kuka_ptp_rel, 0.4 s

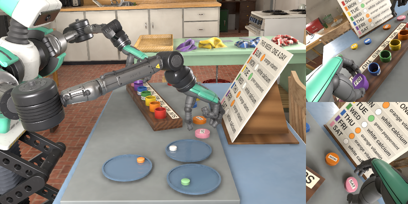R joints 105 47 -80 82 79 -64 16, 685 -203 48, -1 0 -100, 94 35 -1, 55, tips 15 12 125, 24 82 126, 6 82 125, -10 40 66, -21 39 59. L joints 129 74 -98 134 78 -67 64, 479 164 79, -2 -20 -98, -100 8 0, 34, tips 15 -21 124, 24 -70 125, 6 -71 125, -10 -43 56, -22 -42 51. Torso joints 129. Base. Camera 592 -1100 434, -5 94 -33, 100 4 -3

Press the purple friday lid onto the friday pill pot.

R: PTP_REL {A1 -0.03, A2 -0.08, A3 -0.02, A4 -0.16, A5 0.03, A6 0.04, A7 -0.08}
R: GRIP(54.9)
L: PTP_REL {A1 1.33, A2 -5.68, A3 -1.21, A4 0.29, A5 -4.32, A6 -6.82, A7 2.11}
L: GRIP(18.9)
